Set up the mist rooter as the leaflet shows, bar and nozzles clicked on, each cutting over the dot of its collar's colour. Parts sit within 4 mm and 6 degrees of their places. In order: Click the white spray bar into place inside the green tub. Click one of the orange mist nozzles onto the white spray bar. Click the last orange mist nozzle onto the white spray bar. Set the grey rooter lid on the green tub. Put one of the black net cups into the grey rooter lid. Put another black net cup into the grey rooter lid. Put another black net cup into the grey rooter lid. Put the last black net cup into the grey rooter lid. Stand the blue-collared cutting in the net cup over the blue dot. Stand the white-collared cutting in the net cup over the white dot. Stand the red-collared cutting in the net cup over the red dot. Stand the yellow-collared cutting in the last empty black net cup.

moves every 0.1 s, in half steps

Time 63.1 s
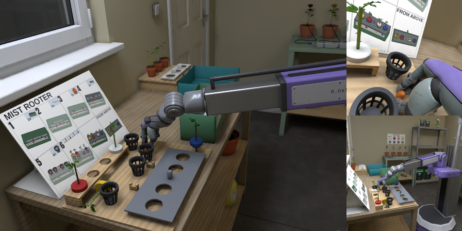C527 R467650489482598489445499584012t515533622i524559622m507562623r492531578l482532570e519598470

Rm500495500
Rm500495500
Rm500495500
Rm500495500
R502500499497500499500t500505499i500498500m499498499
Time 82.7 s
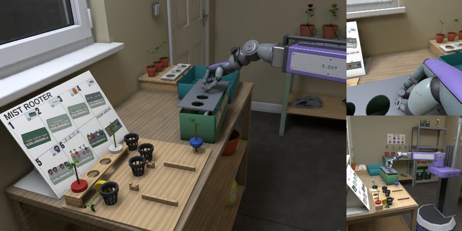C527 R528614541449574457436500577000t515536622i516563622m507533570r492529564l483531557e591579525

hold
hold
hold
R501504497499496498500
R501510497497492499500
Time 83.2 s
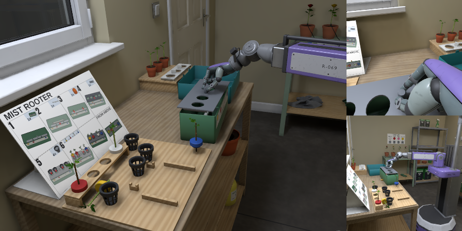C527 R528615541449574456435501576000t515536622i516563622m507533570r492529564l483531557e591579525

R502514499498492501500
R502516499
R502510499500500500500
hold
hold
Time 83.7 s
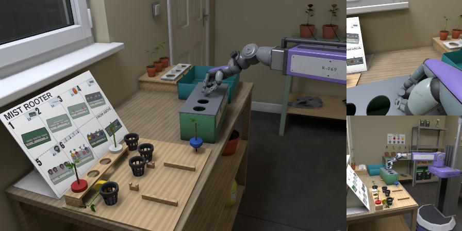C527 R528618541451574454433501574000t515536622i516563622m507533570r492529564l483531557e591582527

R502500499t502513495i502489497
Rt501504498i501496499r500500499
Rt500499500i500501500r500500501
Rr499500500
Rt500499500r500500499
Rt500499500i499500500r500500499
Rt500497500i499502500
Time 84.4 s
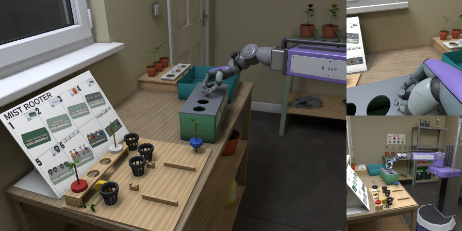C527 R528618541451574454433501574000t515534622i515565623m507533570r492529565l483531557e591582527

Rt500492500i499506500m500500504r500500503l500500503
Rt500492500i500507500m500501505r499501507l500500505
Ri500504500m499502511r499501505l500501510
R500500500t500497500i500500501m499501506l500501506
Rm500501504r500501503
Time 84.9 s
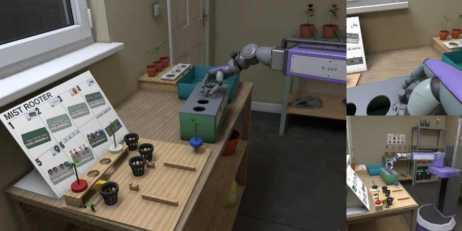C527 R528618541451574454433501574012t515526622i515572623m506534579r492530572l483531564e591582527

R503496501t500496500i500502500m500501503r500501503l500500502
R508476509t500493500i500506500r500501503l500501503
R509458511t500490500i500509500m500501503r500501503
R486462482500510500500t500488500i500511499m500501503r500501503l500501502
R453480444500520500500t500489500i500511499m500501503l500501502
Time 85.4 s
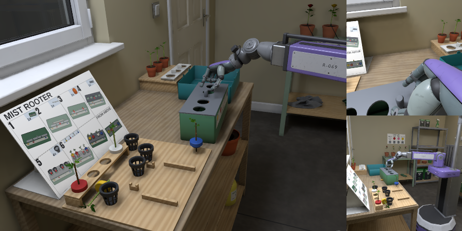C527 R528613541450574455435501576026t515516622i515579623m507535583r492531576l482532567e591578526

R433492418500528500500t500492500m500501503l500500504
R427496414500530500500l500500503
R426496412500530500500
R426496412500532500500m500500501
R427498410498532501500
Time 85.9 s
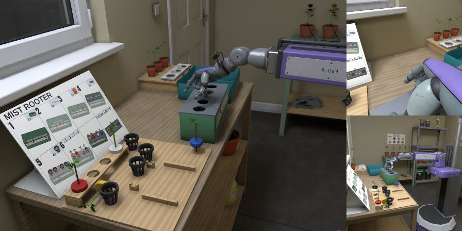C527 R509612520441575470457502590038t515508622i515587622m507536586r492532578l482532570e575576499

R427502408498530501500
R431508408500530500500
R436514408500530500500
R439520407500530500500
R440528404500532500500
